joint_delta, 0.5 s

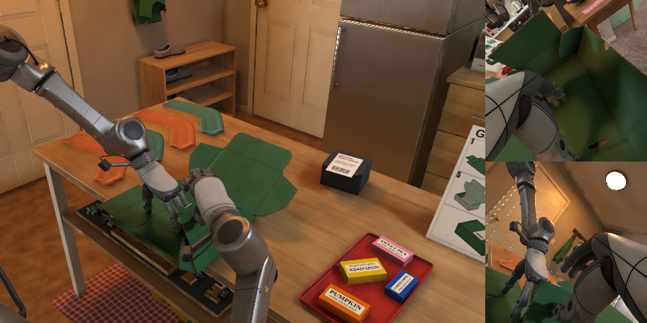R joints 21 36 -23 100 -76 36 120, 591 -69 148, 34 66 -67, 31 60 74, 50, tips 13 18 134, 25 84 135, 7 84 135, -11 85 131. L joints 86 46 -119 87 -21 21 97, 608 68 18, 1 -1 -100, -12 99 -1, 99, tips 9 6 134, 25 -108 135, 7 -109 135, -11 -109 131. Torso joints 736. Base. Camera 65 -634 700, 67 55 -50, 65 -76 3

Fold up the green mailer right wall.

R378563561596375321635502t500499500i500500500m500500500r500500500 L506490486494499503508498t500499500i500500500m501504501r500501500
